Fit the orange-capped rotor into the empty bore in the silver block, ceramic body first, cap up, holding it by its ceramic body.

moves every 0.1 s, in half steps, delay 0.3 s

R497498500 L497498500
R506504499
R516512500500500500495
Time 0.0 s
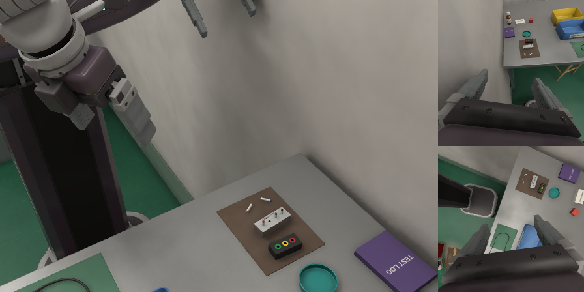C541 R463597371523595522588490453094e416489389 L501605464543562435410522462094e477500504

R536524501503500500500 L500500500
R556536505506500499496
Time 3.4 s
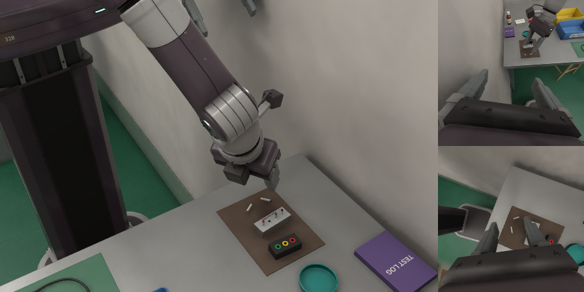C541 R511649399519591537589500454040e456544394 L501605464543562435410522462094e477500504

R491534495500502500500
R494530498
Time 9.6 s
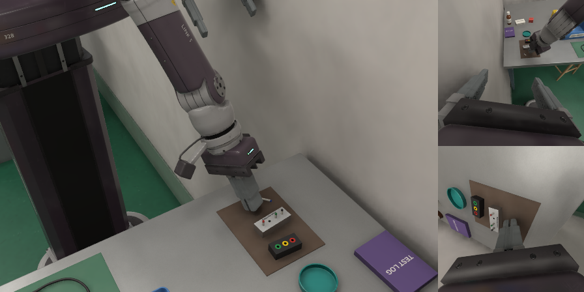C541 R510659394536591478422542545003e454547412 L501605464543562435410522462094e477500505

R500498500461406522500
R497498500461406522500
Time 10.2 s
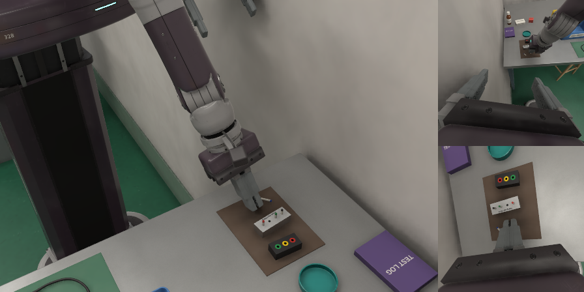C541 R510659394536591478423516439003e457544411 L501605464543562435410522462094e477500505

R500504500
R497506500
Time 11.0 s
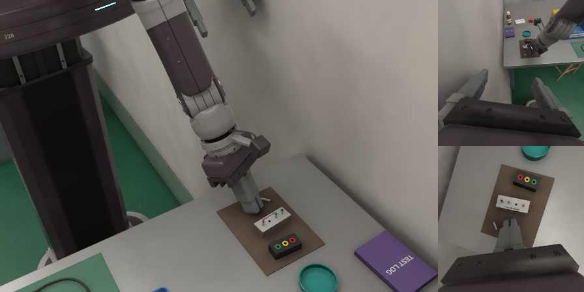C541 R510662394536591478448500415003e459546411 L501605464543562435410522462094e477500505

hold
hold
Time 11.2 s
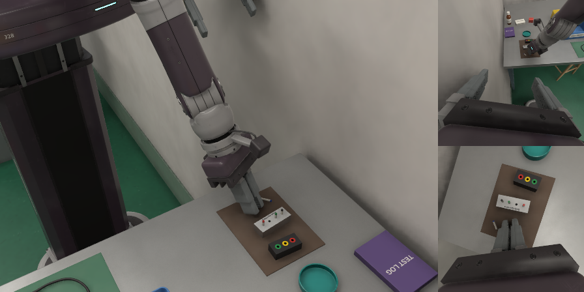C541 R510662394536591478448500414008e459546411 L501605464543562435410522462094e478500505

hold
R497496500498502496500
R497492500495502491500e495498509 Le498500499
R497488500488500480500e484502516
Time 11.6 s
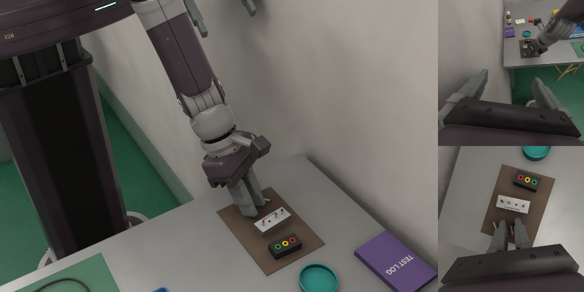C541 R510662394536591478449500414019e459546411 L501605464543562435410522462094e477500505

R496486502483500473500
R495490503481500469500
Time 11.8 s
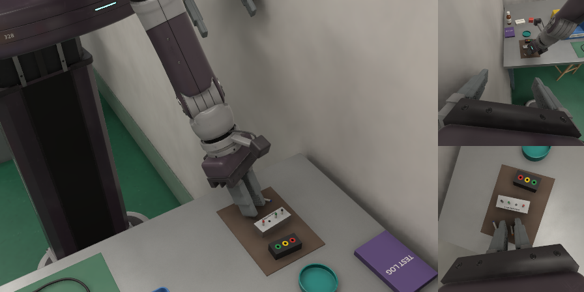C541 R510661394537590477448500415019e458546411 L501605464543562435410522462094e477500505

R495492503481500466500
R495494503480500465500
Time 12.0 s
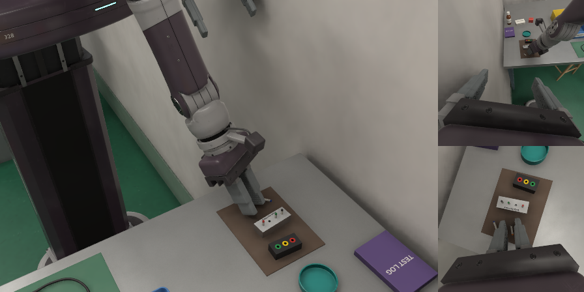C541 R510661394540588475448500415019e457546412 L501605464543562435410522462094e477500504

R495496503478500467500
R496498502480500468500
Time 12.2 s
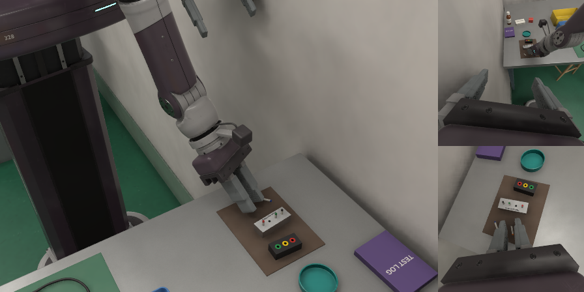C541 R509659394552580468448500415019e455548415 L501605464543562435410522462094e477500504

R494498501481500469500
R494498501484500476500e469550516
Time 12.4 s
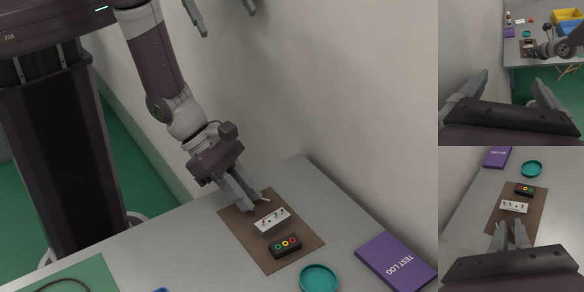C541 R509659394561570463448500415019e453551417 L501605464543562435410522462094e477500504

R496498499489500485500e455540510
R496498499495500493500
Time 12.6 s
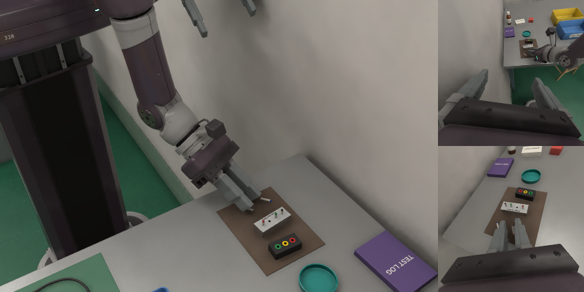C541 R509659395569560459448500415019e452556420 L501605464543562435410522462094e477500504

R496498499498500496500
hold
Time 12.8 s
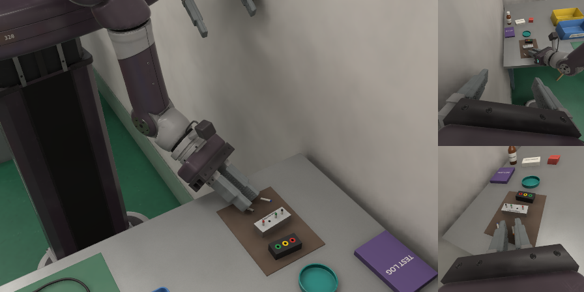C541 R509658395574551456448500414019e449562421 L501605464543562435410522462094e477500504

hold
hold
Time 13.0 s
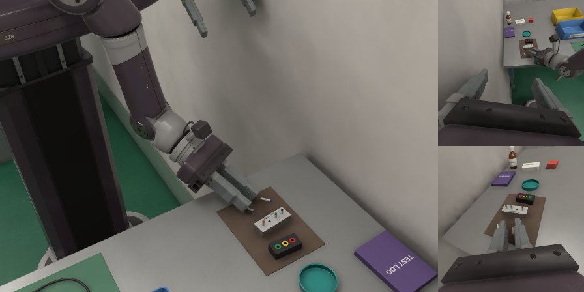C541 R508658395575548455448500414019e446564422 L501605464543562435410522462094e477500504

hold
R498500499
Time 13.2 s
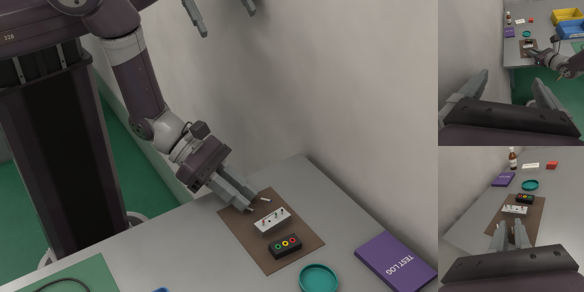C541 R508658395576547454448500414019e445564422 L501605464543562435410522462094e477500504

R498502499e492504501
R498504499e492508501
R497506500e496506502
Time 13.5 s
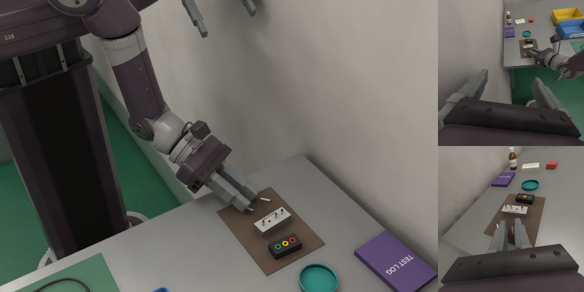C541 R508658395576547454448500414019e445564422 L501605464543562435410522462094e477500504

R497508500
R498506499500502500500
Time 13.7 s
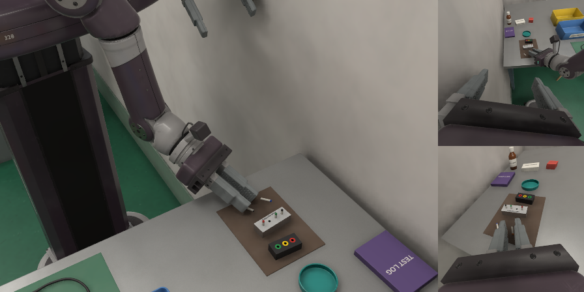C541 R508659395576547454448500414019e445565422 L501605464543562435410522462094e477500504

hold
R498502499e510498500
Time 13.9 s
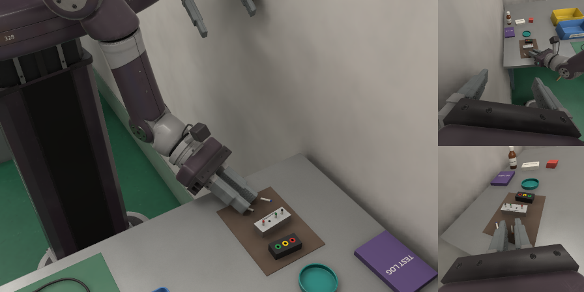C541 R508660395576547454448500414019e444566422 L501605464543562435410522462094e477500504

hold
hold
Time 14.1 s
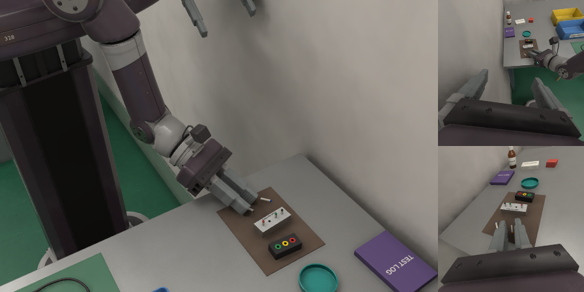C541 R508660395575547454448500415019e444567422 L501605464543562435410522462094e477500504

hold
hold
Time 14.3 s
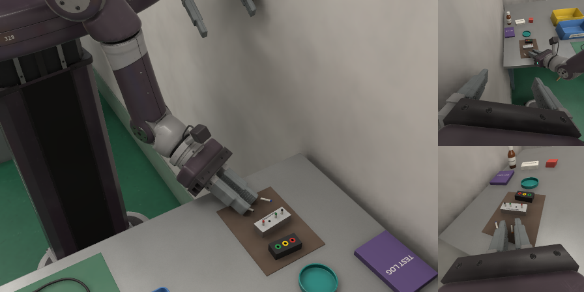C541 R508660395575547454448500415019e445567422 L501605464543562435410522462094e477500504

hold
R498502499502500501481
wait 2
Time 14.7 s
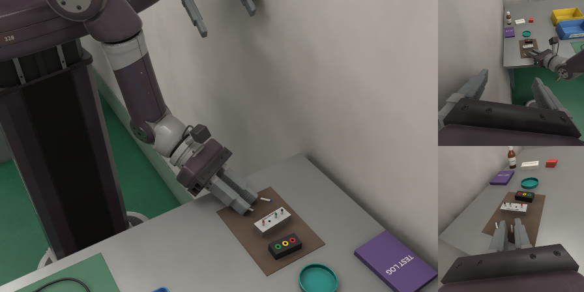C541 R508660395575547454448500415019e446567422 L501605464543562435410522462094e477500504

hold
R498502499
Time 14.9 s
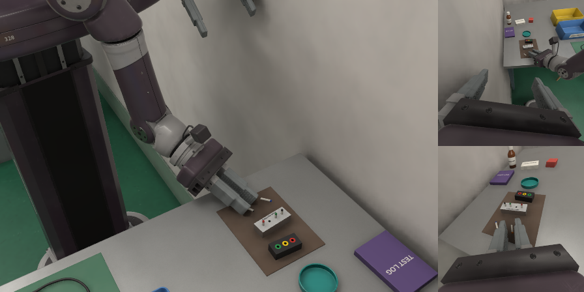C541 R508660395575547454448500415019e446566422 L501605464543562435410522462094e477500504

hold
hold
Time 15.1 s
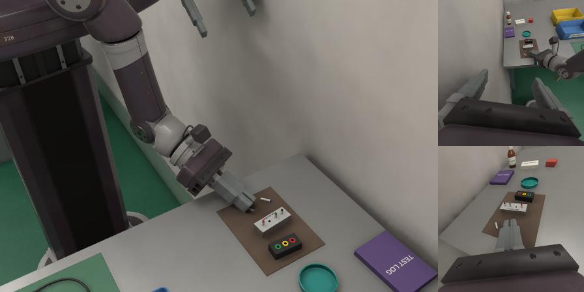C541 R508660395575547454447500415002e446566422 L501605464543562435410522462094e477500504

R498498499
R498494499
R500484497503502503500e490482497
R501474493508504506500
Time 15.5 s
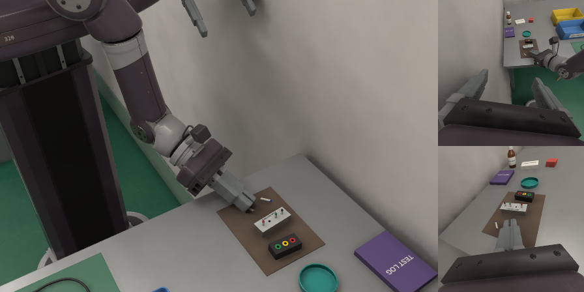C541 R508660395575547454447500415002e446566422 L501605464543562435410522462094e477500504

R505466491514508511500
R507466488519512518500
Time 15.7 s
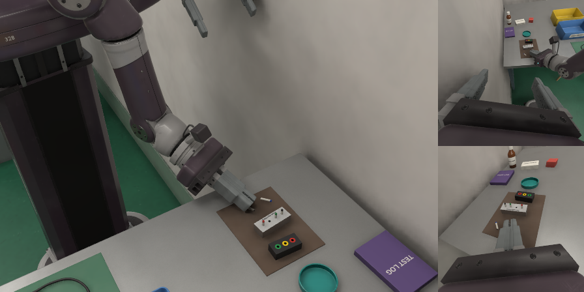C541 R508660395575548454447500415002e446566422 L501605464543562435410522462094e477500504

R510472485523516522500e502442488
R510484485525518523500
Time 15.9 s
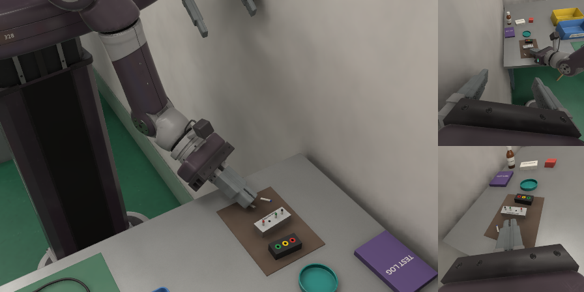C541 R508657394573550454446501416002e445562421 L501605464543562435410522462094e477500504

R509492486523520522500
R509498486522520523500
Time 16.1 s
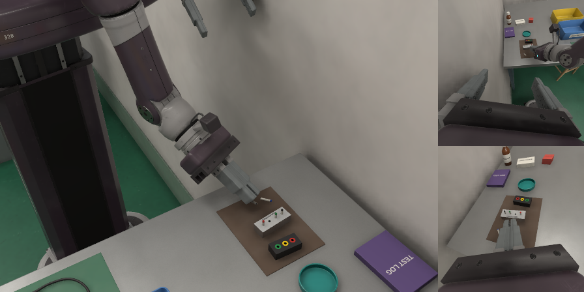C541 R510653393567560455442504419002e446555420 L501605464543562435410522462094e477500504

R509500486521520525500
R509502486519522524500
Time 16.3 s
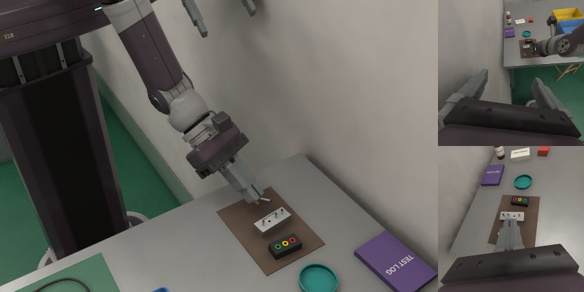C541 R511652392560567456437505422002e446551419 L501605464543562435410522462094e477500504

R506500487518522522500
R505500488515520520500
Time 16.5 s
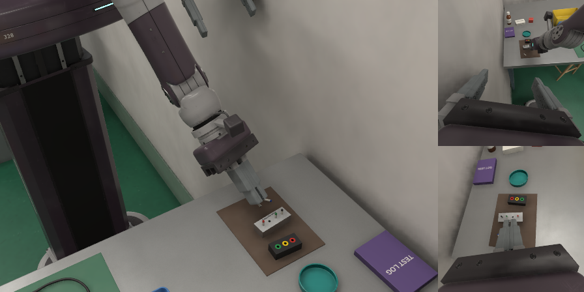C541 R512652390549577458430506429003e449547417 L501605464543562435410522462094e477500504

R504500493511514515500
R501498496511516506500
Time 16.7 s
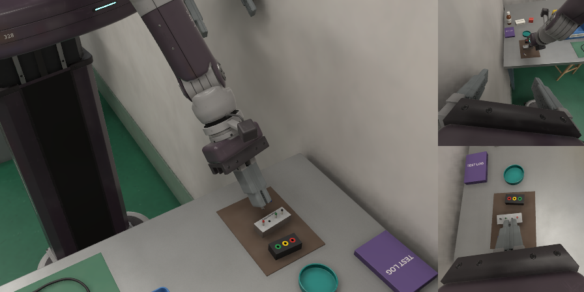C541 R513653388538583460424504436003e454545415 L501605464543562435410522462094e477500504

R498496499516542487500
R497498500523574472500
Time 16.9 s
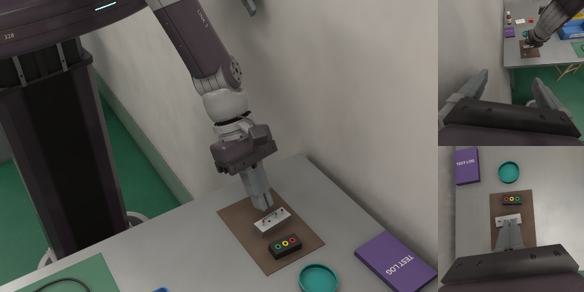C541 R514653387532587461420502440003e459543414 L501605464543562435410522462094e477500504

R497498500528590463500
R498498499528594460500
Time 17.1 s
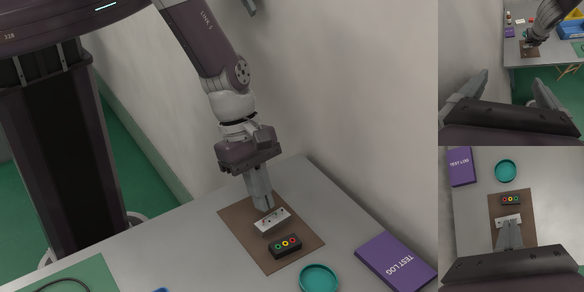C541 R514653387527589463415504448003e460543413 L501605464543562435410522462094e477500504

R498498499526592462500
R499498502526592462500
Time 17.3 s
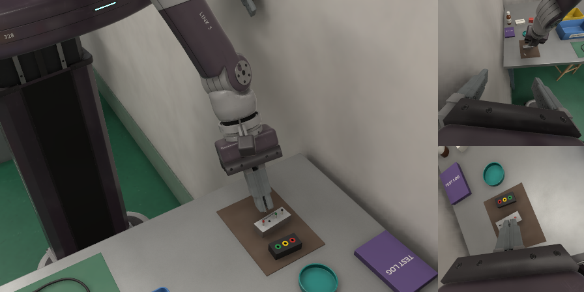C541 R514653387526589463404518477003e460544413 L501605464543562435410522462094e477500504

R497498500526594462500
R497498500528594460500
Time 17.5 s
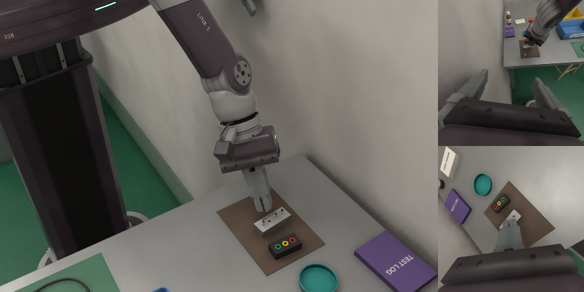C541 R514653387526589463406533513003e459544413 L501605464543562435410522462094e477500504

R497498500528592460500
R498498499528592460500e493508502
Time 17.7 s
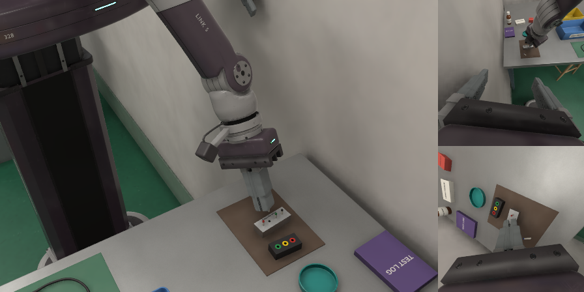C541 R514653387526589463422542547003e458545413 L501605464543562435410522462094e477500504

R498500499528592460500
R497500500528594460500
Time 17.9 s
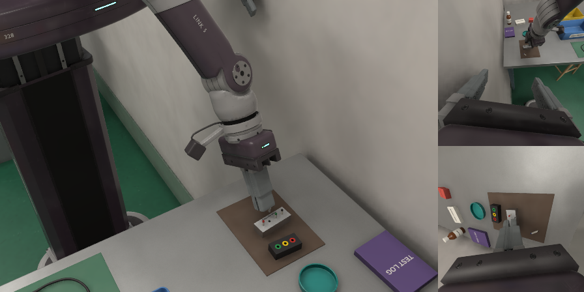C541 R514653387526589463450545574003e456546413 L501605464543562435410522462094e477500504

R497498500528594460500
R497498500528592463500
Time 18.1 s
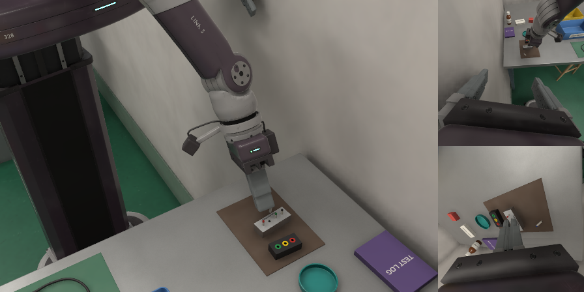C541 R514653387526589463485542590003e455547413 L501605464543562435410522462094e477500504

R497498500529592462500
R497498500525586464500
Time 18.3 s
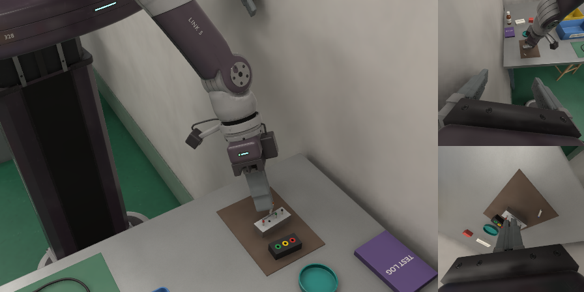C541 R514653387526589463523532592003e454548413 L501605464543562435410522462094e477500504

R498498499516554477500
R500498500505520491500
